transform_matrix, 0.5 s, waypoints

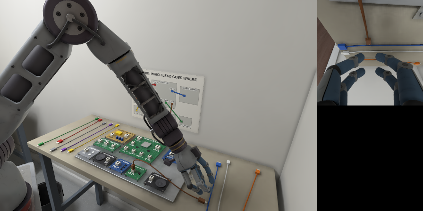R 851 -311 74, 30 -57 -77, 88 48 0, 22, tips 19 -19 146, 18 19 147, -18 19 147, -18 -19 147. Base. Camera 435 -581 531, 57 74 -35, 80 -60 3
matrix: -0.367 0.879 0.305 0.851 0.673 0.477 -0.566 -0.311 -0.642 -0.002 -0.766 0.074; gripper: 0.022; thumb: 0.019 -0.019 0.146; index: 0.018 0.019 0.147; middle: -0.018 0.019 0.147; ring: -0.018 -0.019 0.147
base: 0.000 0.000 0.000

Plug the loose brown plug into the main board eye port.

matrix: -0.407 0.849 0.337 0.850 0.650 0.529 -0.546 -0.312 -0.642 -0.003 -0.767 0.027; thumb: 0.019 -0.018 0.146; index: 0.018 0.020 0.147; middle: -0.018 0.020 0.147; ring: -0.018 -0.020 0.147
